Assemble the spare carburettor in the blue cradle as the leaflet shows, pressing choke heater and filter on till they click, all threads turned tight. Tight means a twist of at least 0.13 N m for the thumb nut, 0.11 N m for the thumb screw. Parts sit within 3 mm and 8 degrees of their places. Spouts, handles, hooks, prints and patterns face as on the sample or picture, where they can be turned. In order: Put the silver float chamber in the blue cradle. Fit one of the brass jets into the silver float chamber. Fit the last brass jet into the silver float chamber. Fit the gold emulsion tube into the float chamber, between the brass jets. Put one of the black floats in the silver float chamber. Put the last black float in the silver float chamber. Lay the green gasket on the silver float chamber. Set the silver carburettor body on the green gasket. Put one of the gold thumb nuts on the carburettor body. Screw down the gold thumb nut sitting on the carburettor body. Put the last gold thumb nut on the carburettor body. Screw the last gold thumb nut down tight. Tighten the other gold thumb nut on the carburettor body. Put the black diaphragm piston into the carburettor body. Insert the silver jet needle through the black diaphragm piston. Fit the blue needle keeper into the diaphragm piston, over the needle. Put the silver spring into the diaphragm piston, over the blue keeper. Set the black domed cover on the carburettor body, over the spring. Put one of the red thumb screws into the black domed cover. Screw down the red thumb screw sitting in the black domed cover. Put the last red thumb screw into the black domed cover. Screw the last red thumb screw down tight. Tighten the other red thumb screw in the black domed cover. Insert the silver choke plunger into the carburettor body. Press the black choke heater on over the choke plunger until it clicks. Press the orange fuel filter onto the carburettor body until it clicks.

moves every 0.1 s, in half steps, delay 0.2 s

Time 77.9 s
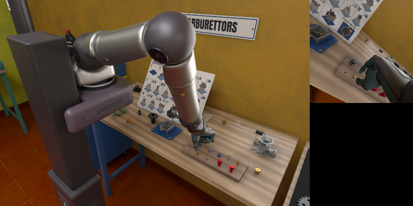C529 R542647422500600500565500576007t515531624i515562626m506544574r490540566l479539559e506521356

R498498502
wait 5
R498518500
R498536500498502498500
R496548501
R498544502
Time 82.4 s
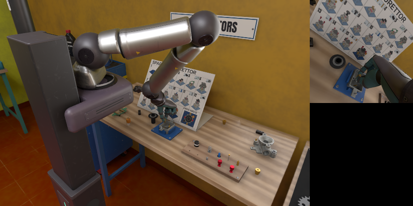C529 R509646474500600499566501575000t515536625i516556626m507544566r490541560l478540554e534527411

hold
hold
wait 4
R499498496
hold
hold
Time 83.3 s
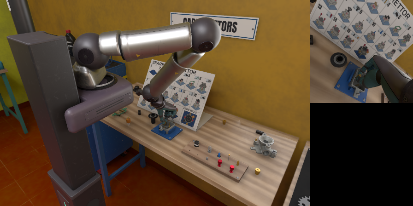C529 R509649474500600499566500575000t515536625i516556626m507544566r490541560l478540554e534531410

hold
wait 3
R498502500502498500500
R498504498504492499500
R498508498506486499500
R497508497507484496500
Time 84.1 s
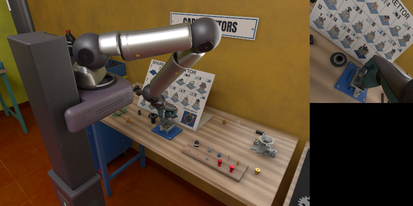C529 R509650474500600500565500576000t515536625i516556626m507544566r490541560l478540554e534532409

R499510496505488497500
R497510497504492499500
R498512498
R498512500
R498510500
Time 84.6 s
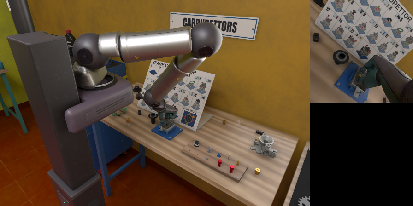C529 R509652474501600504558496581000t515536625i516556626m507544566r490541560l478540554e534534406

hold
hold
hold
Rt501506498i501494498r500501499
Rt500502500i500498500r500501500
Rt500499500i500501500r500499500
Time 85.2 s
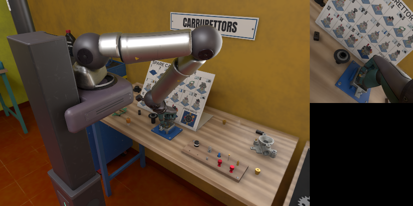C529 R509653474501600504558496582000t515536625i516556626m507544566r490541560l478540554e534536406

Rt500496500i500503500r500499500
Rt500494500i500505499
Rt500495499i499509498m500500504r500500502l500500502
Rt500498500i499507498m500500505r500500504l500500503
Rt500501500i500503500m500500505r500500504
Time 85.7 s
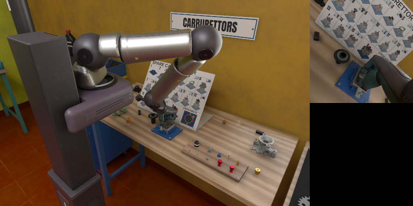C529 R509653474501600504558496582005t515531625i516558627m507544566r490540559l478540554e534536406

Rm500499503r500500504
Ri500499500m500500502r500500502l500500502
Rm500500502r500500502
hold
Rl501499501
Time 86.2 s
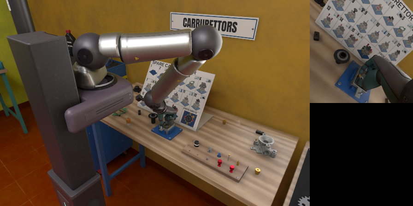C529 R509653474501600504558496582007t515531625i516562625m507544574r490540566l478540558e534536406

hold
R500496498
R500480498
R503464495
R523456475500498498500e487442466
R547462451500496500500e476434436
R572472427498496500500e464438412
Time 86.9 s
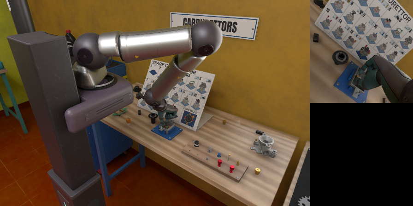C529 R510649473501600504558496582007t515531625i516562625m507544574r490540566l479539559e533530404

R584482416498494500500e458444403
R589486411498494500500e451460398
R589490411498494500500
R589492411498494500500
R589492411498494500500
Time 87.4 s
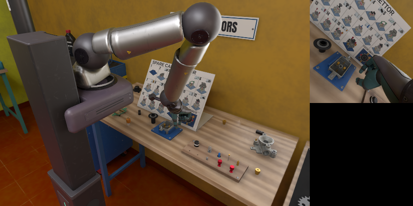C529 R529644456501600503554497584007t515531625i516562625m507544574r490540566l479539559e524519383

R589492409500494500500
R589492409500494500500
R589492409498494500500
R589490411
R590490413498496500500
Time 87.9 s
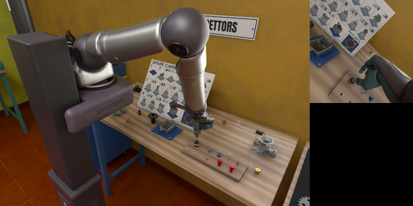C529 R549643436501600502550498587007t515531625i516562625m507544574r490540566l479539559e511523362

R588492413498494500500
R586494414
R583496419500494500500
R573500429500496500500
R559504442500496500500
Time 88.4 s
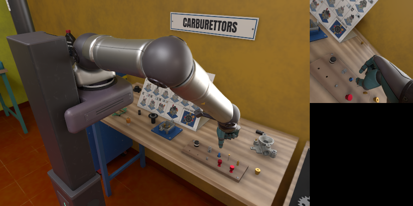C529 R569641417500600501547499589007t515531625i516562625m507544574r490540566l479539559e503535351

R544510458
R531512471498498498500
R519516482
R508516490
R503512497
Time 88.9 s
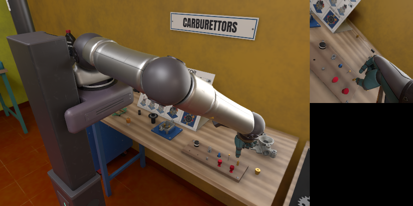C529 R579644407500600500544500590007t515531625i516562625m507544574r490540566l479539559e504542350

R498506500500498500500
hold
hold
hold
hold
R498498502
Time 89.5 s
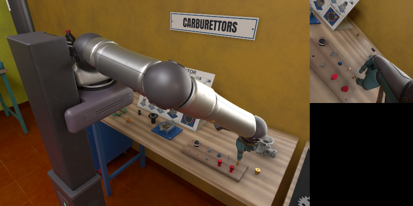C529 R579645407500600500544500590007t515531625i516562625m507544574r490540566l479539559e504544351

hold
hold
R498498502
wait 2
R498518500
R498536500
R498546500
R498542500
R498528500
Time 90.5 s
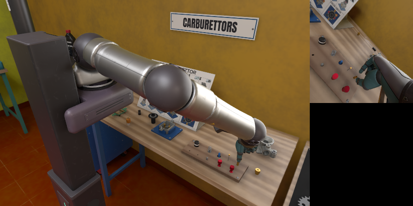C529 R579649407500600500544500590007t515531625i516562625m507544574r490540566l479539559e504546351

hold
hold
Rt500506500i500496500
hold
Rt500506500i501495500
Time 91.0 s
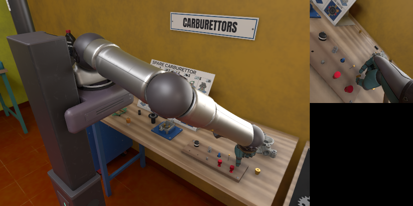C529 R579654407500600500544500590005t515533625i516562625m507544574r490540566l479539559e505550352

Rt500506499i501495500
Rt500501499i501495500
R498498500t500503499i500498499
Rt500507498i500495498m500500499r500500499l500500499
Rt501510497i501493497m500500497r500500497l500500497
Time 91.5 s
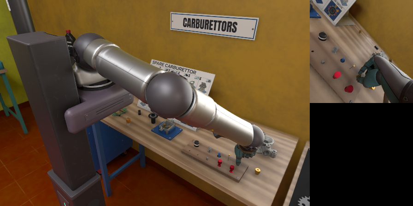C529 R579654407500600500544500590000t515537625i516556626m507544574r490540566l479539559e505550352

Rl501500497
Rm500500497r500500497
Rm500500497r500500497l501501498
Rm500500497l500500498
Rm500500497r500500497l500500498
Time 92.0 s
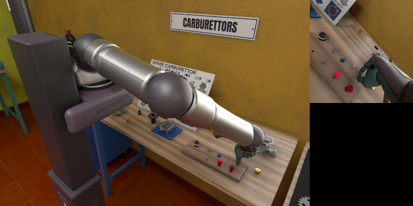C529 R579654407500600500544500590000t515539624i516557625m507544570r490540562l479540556e505550352

Rm500500497l500500498
R498496500
R498482500m500500497r500501498l500501498
R497464503
R489446517
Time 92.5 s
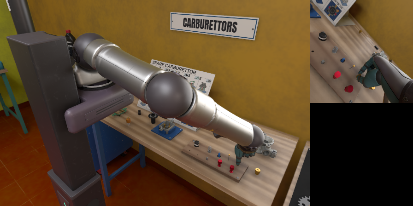C529 R579653407500600500544500590000t515539624i516557625m507544566r490540559l479540553e505550352

R477438538500498500500t501507498m500501499r500501499l500501500
R462444570500496500500
R447458595500494500500
R436474612500494500500r499502499
R431486617500494500500
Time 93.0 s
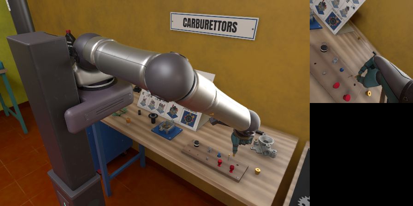C529 R574642417500600500542500591000t515538624i516557625m507545564r490541557l478542552e506537353

R427492616500494500500
R422496613500494500500
R415496606500494500500
R407496602500494500500
R399494593500494500500
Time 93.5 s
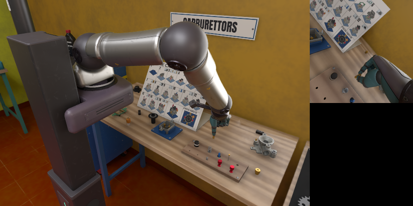C529 R560640440500600500538500592000t515538624i516557625m507545564r490543556l478542552e513527362

R394494586500494500500
R385494576500494500500
R382496569500494502500
R379498563500494502500
R382500560500494500500
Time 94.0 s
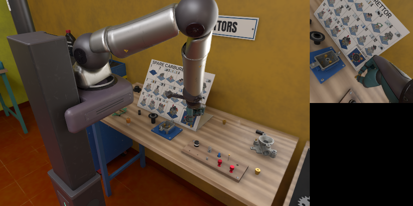C529 R534639461500600500534500594000t515538624i516557625m507545564r490543556l478542552e524512387

R395504551500494500500
R413510541
R442520527500496500500
R468530513
R489532504
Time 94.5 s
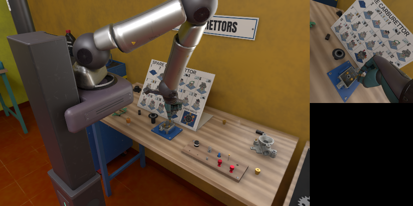C529 R514640471500600500531500595000t515538624i516557625m507545564r490543556l478542552e528510405

R496528499
R500516498
hold
hold
hold
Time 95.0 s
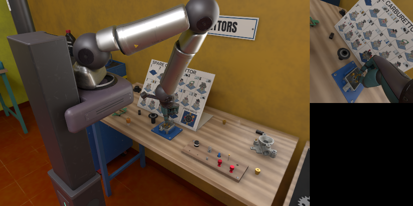C529 R512646472500600500530500596000t515538624i516557625m507545564r490543556l478542552e531517410

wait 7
R497500497506500499500
R497502495510500498500
R496504491512500497500
R496502493512500497500e498536445
hold
R500500498
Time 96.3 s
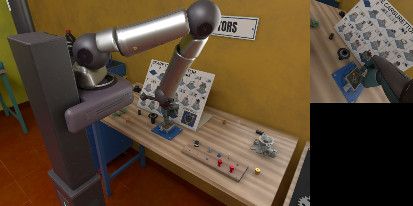C529 R512646471501600504529496595000t515538624i516557625m507545564r490543556l478542552e531520405

hold
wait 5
R498500498
R498502498
R498504498
R498506500
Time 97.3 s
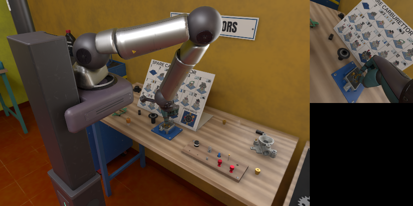C529 R512647471501600507529493595000t515538624i516557625m507545564r490543556l478542552e531523400

R498506500
R498506500
R498508498
R498508498
R498510500
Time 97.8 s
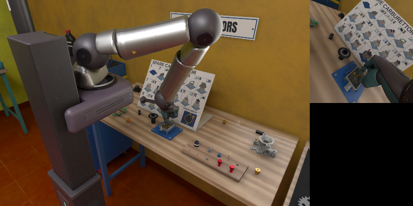C529 R512648471501600507529493595000t515538624i516557625m507545564r490543556l478542552e531525400

R498510500
R498510500
hold
hold
hold
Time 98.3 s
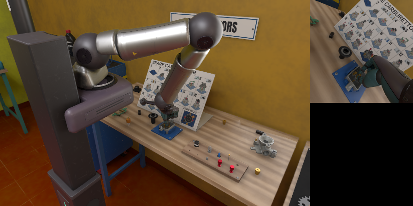C529 R512651471501600507529493595000t515538624i516557625m507545564r490543556l478542552e532527400

Rt501506498i501494498
Rt500502499i500498499
Rt500499500i500501500
Rt500497500i500503500
Rt500496500i500504500
hold
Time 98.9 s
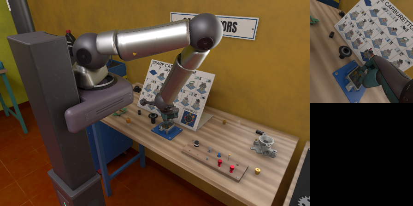C529 R512651471501600507529493595000t515537624i516558625m507545564r490543556l478542552e532527400

Rt500497500m500500502r500499502l500499502
Rt500498500i499501500m500499507r501497504l501498505
Rm499500505r500498506l500499504
Rt500499500m499500502l500500503
Rm500499504r500500502l500500502
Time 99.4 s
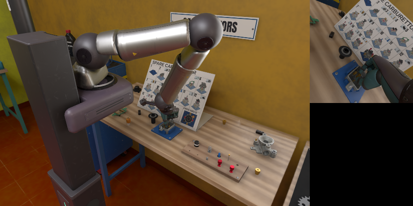C529 R512651471501600507529493595005t515533624i516562625m507544568r490541560l478540555e532527400

Rr500500502
Rm500499504r500500502l500500501
Rr500500502l501500501
R498496498m500501501r500500502
R498490498m500501501
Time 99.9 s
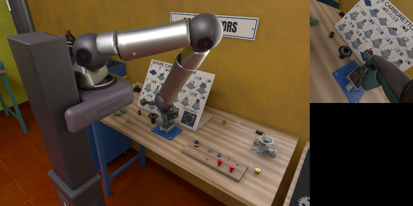C529 R512651471501600507529493595005t515532624i515562625m506543573r490540564l478540558e532527400

R498480498l500499501
R498476500
R498476500
R498484500
hold
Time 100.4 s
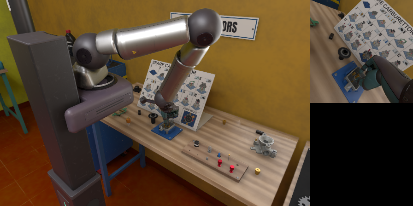C529 R512648471501600507529493595006t515532624i515562625m507544574r490540566l478539559e532525400

R498496498
hold
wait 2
Rt500495501i499507501
Rt500482503i499521503
Rt500467501i499534500
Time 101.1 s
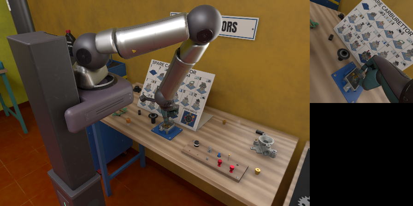C529 R512646471501600507529493595008t515531624i515563626m506544574r490540566l478539559e531522400

Rt500463498i500534497
Rt500473496i501523496
hold
hold
hold
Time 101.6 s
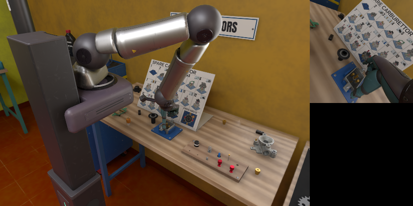C529 R512646471501600507529493595071t515489623i515604624m506544574r490540566l478539559e531522400

R494482501500498500500t500505501i500495501
R485466505500494500500t500512501i500488501
R455456518498488500500t500514501i500488501
R425462531498484500500t500512497i500492498
R399478542496482501500t500511491i500491489e508488594
R391496552496482499500t501513483i501488482e514510614
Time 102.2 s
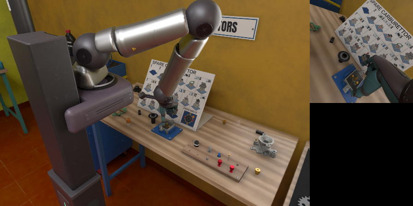C529 R507641473501600507525493597052t515501624i515591626m506544574r490540566l478539559e530516406

R394508566496480499500i501491485e509526635
R405512580496480501500t500504492i500497493
R423512597496480501500t499501499i499500501
R437512608496480501500t500504499i500497500m500500497r500500498l501500498
R451514613498480498500t500501500i500499499m500499500r500500501l501500500
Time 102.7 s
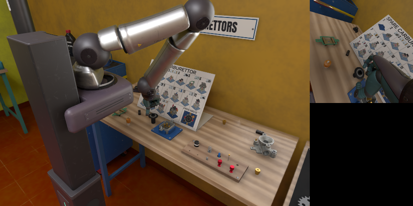C529 R487640485500600504512496599031t516516608i516578608m506544574r490540566l478539559e531519428

R460520609498482498500t500503499i500497498m500500499r500500499l500500499e463508610
R469528593498484498500t500499499i500501499m500500502r500500501l500500501
R478536570498486500500l500500501
R487538542498490500500
R493536522500492500500t500499500
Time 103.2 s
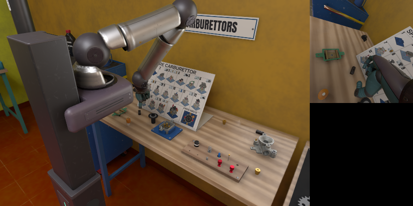C529 R476645509500600501498499600027t516518607i516576608m506544573r490540565l479539559e524521456

R496530509
R500524502500496500500
R500514498
hold
hold
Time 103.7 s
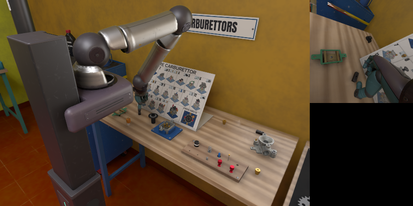C529 R474653515500600500492500600029t516517607i516577607m506544575r490540566l479539559e522528462

R500500498
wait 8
R501498496
hold
hold
hold
hold
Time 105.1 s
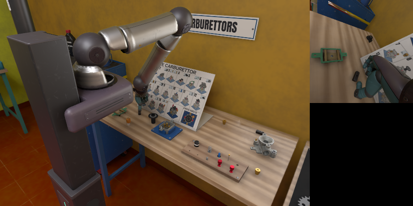C529 R475653514500600500491500600029t516517607i516577607m506544575r490540566l479539559e522528462

R500518500
R500536500
R498548500
R500544500
R500528498
hold
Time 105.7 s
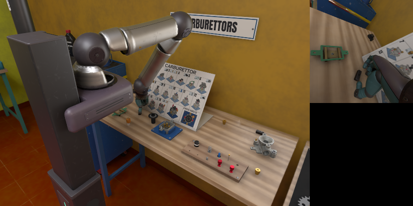C529 R475659515500600500491500600029t516517607i516577607m506544575r490540566l479539559e522535463

R500502498
Rt501505500i501495500
hold
Ri501495500
Rt500503500i500495500
